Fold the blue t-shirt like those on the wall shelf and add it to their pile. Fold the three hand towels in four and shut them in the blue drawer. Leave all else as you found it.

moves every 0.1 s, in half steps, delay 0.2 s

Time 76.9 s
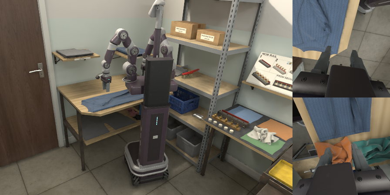C525 R508686771496600504438494578050e537568746 L426686671500600500562500422049e457568686

R502498501
hold
B499500503
B493502515
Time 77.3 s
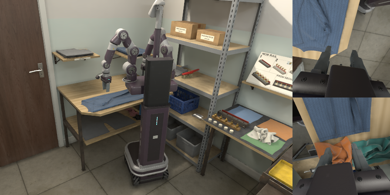C525 R508686771496600504438494578050e537569746 L426686671500600500562500422049e458568686

B485504532
B477506548
B472506560
B469507566
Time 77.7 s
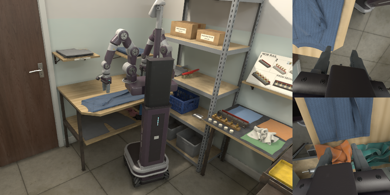C525 R502686764496600503432495573050e533569741 L429686658500600500568500427049e459568675

L503498500 B469507567
B471506562
B476505552
B483504536
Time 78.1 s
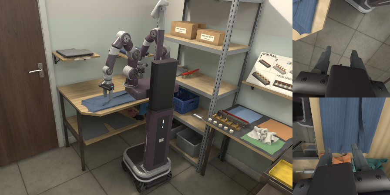C525 R492686745495600503419494559050e526569729 L439686627500600500581500441049e466568650

B492502517
hold
hold
hold
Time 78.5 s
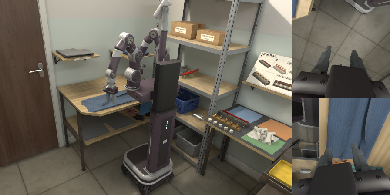C525 R489686738495600503416494553050e524569725 L445686616499600500585501447049e469568642

hold
hold
hold
hold
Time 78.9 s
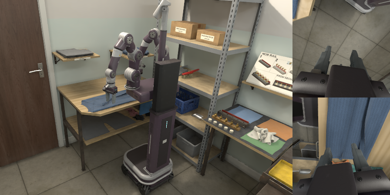C525 R489686739495600503416494553050e524569725 L444686617500600500585500447049e469568642

hold
R500504510500508500500 L493502513500492500500
R499508519500518500500 L486506527500484500503e483500500
R498514530498526499500 L475512541500478500500e476500503
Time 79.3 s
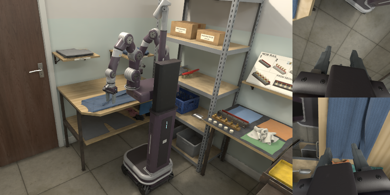C525 R489686739495600503417494555050e524569725 L444687618500600500586500448049e469568642

R495518538498532499503 L471514551500472500500e473504507
R495520541498536499500 L468516556502470501500e473508513
R495518541498538499500 L466514557502468501504e471510513
R496518539498536499500 L466514557502468501500e468510517
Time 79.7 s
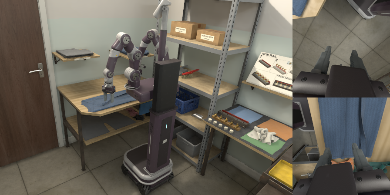C525 R487690746497600502431496572053e520572731 L438690627500600499594499465049e463569643

R496518539500536500500 L468516556502468501500e467510518
R496518539500536500500 L468516556503468502500e466512520
R496518539500536500503 L468514556503468502500e466512520
R496518539498536499500 L469514557502468501500
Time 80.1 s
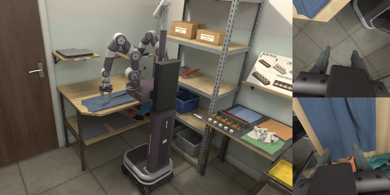C525 R486694755498600502453497588053e517576737 L430693638500600499599500488053e456571647

R495518541498536499500 L468516556502468501503
R495518541500536500500 L468516556502468501500
R496518539500536500500 L468514556502468501500
R496518537500536500500 L468514556503470502500
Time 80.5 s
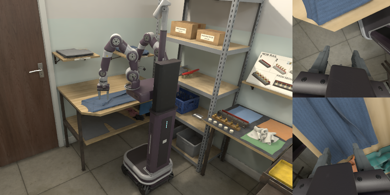C525 R485699764499600501481499598056e514581743 L422697651500600499599500514056e449574653

R495518538500536500503 L469514557503470502500
R498518538498536499500 L472516556502468501500
R498518538498536499500 L475518559503466500500
R497520535500536500500 L483520562503466500500
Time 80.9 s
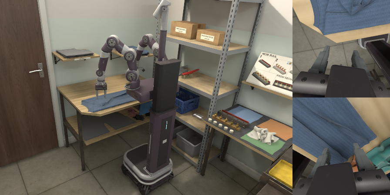C525 R484703771500600500504500600059e512586749 L416700661500600499594500533056e443578659

R500522532502536501500 L491522565502466501500
R501522530502536501500 L495524565502464501500
R501522530500536500500 L498526568502462501500
R500522532500534500500 L500526569502464501500
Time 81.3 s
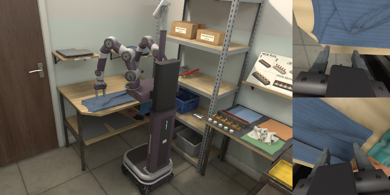C525 R483708779500600500530500595059e510591754 L413705674500600499583500556056e438583668

R500522532502534501500 L498526568503464502500
R500522532502536501500 L498526568504464501500
R501522530500536500500 L498526568503464500500
R500522532500536500500 L498526568502464501500
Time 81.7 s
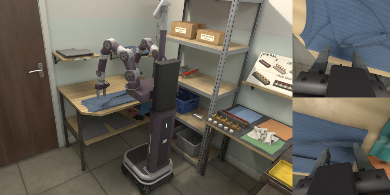C525 R482713785500600499554501584059e509596759 L412711688500600499565501576056e435588678

R499524529503534500500 L498526565502464501500
R500528524503530500500 L498530558503468500500
R500532520502526501500 L500536549503474500500
R500542514500516500500 L500546532502484501500
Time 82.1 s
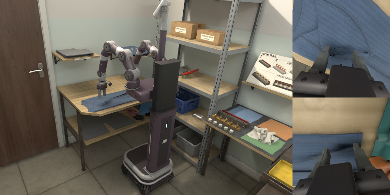C525 R482718791501600500573500568059e508603763 L411718702500600499544501590056e433595688

R503548507500508500500 L501554516502492501500
R502542501 L501546506
R501530498 L502532501
R501514498 L501516498
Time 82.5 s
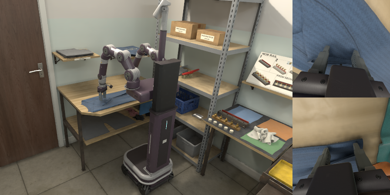C525 R482728794501600499578500562059e507611767 L411728706500600499537500593056e430604693

R503504500502500501497
hold
hold
R501498498
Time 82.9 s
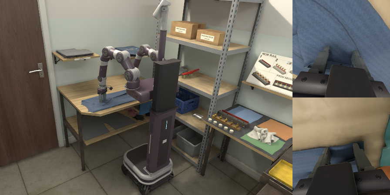C525 R482730794500600500578500562056e506613767 L411730706500600500537500593056e429606693

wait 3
R501498498500500500503
R501498498500500500503
L502498497
R503500500500500500497
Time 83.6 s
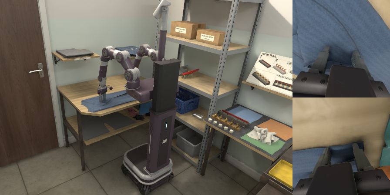C525 R482730794500600500578500562059e506612767 L411730706500600500537500593056e429606693

hold
hold
hold
hold
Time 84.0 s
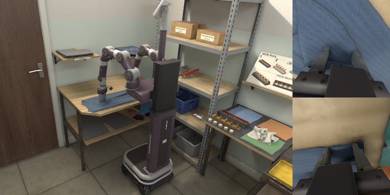C525 R482730794500600500578500562056e506612767 L411730706500600500537500593056e429606693

hold
R505498493499500502503 L510498497
R509498487499500502503 L516498494
R517498480 L521498491
R521498474500500500497 L525498489
R523498472 L528498488
R521498474 L531498488
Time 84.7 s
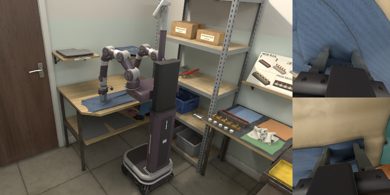C525 R484730791500600500578501562058e507610766 L414730705500600500537500593056e431605693

R521498474 L531498488
R521498474 L531498488
R523498472 L531498488
R524498470500500500503 L532498486
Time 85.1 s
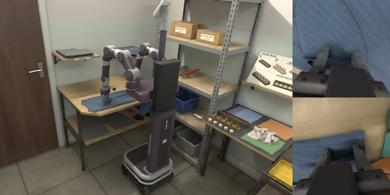C525 R488729785500600500579500562056e507608765 L420730702500600500537500593056e433604693

R525498469 L536498484
R526498467 L540498482
R527498465500500500497e502496494 L542496483e506494512
R529496467 L544496483
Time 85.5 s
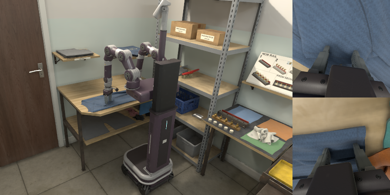C525 R493729779499600500579500562059e508605763 L427730700500600500537500593056e435603693

R527490470 L543490484500502500500
R522480476 L544480487500504500500
R517458487 L548456495500512500500
R511442498 L549440500498518499500
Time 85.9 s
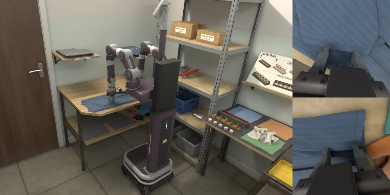C525 R498728772499600500578500562056e509602761 L436728696500600500538500593056e439600695

R507444505498500499503 L541442505498516499500
R504458505 L529458504501512498500
R500478503 L513478502501508498500
L504492501
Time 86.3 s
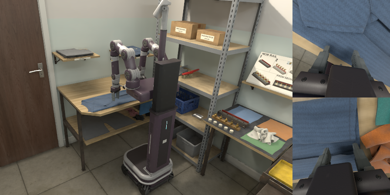C525 R500718772499600500578501562059e514593758 L444718697499600500547501588056e448589694

R500498500 L500498500
hold
hold
hold
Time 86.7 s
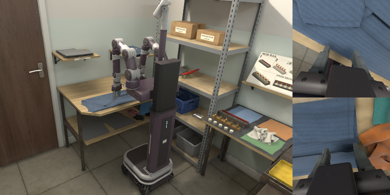C525 R500716773500600499578500562059e514592758 L445716697500600500549500587056e449589693

hold
hold
R500498497
hold
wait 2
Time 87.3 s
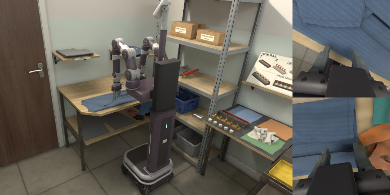C525 R500716772500600499578500562059e514592757 L445716697500600500549500587056e449589693

R499500504500500500497 L521498512500502500500
R496500509500500500496 L541498529500506500497
R494498515 L562498544500510500500
R493498520502500501497 L576498555500512500500
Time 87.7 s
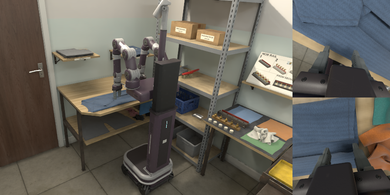C525 R499716773500600499578500562055e514592758 L449716700500600500551500586056e453589696

R493498520 L584498558500512500500
R490498520 L586498559501514498496
R489498519 L583496562501514498500
R488498521500500500496 L585494563501514498500
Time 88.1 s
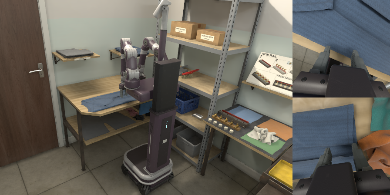C525 R498716778500600500578500562052e514593759 L465717712499600499558501581049e468589707

R490500520 L585494563501514498500
R489500522 L586494566500514500496
R490498520 L584492565500514500500
R489498519502500501495 L585494563503514500500
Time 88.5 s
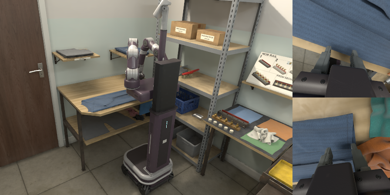C525 R495716782500600500579500562048e514595761 L482717725500600499566501575045e483590713

R489498519 L587498557501514498500
R489498519 L587500557501512498496
R489500519 L583500557501512498500
R491502516 L576502552501512498500
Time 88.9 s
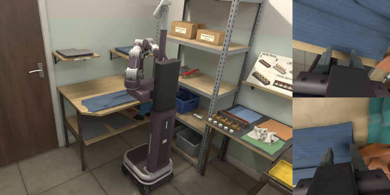C525 R493716787499600500579500562043e514597763 L499716738499600499573501568041e496593715

R493500510 L550502533
R499498502501500498497e499502502 L519500511e505512493
Re497500500 Le493510485
Re498500503 Le491512479
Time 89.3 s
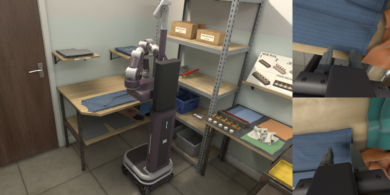C525 R492717790500600500578500562040e513598764 L510717746499600500576501564041e502596716

Re497500505 L501496498501502498500e492514477
Re498498503 L501498498e490516476
Re499498502 Le490518476
Re499500502 Le491520474
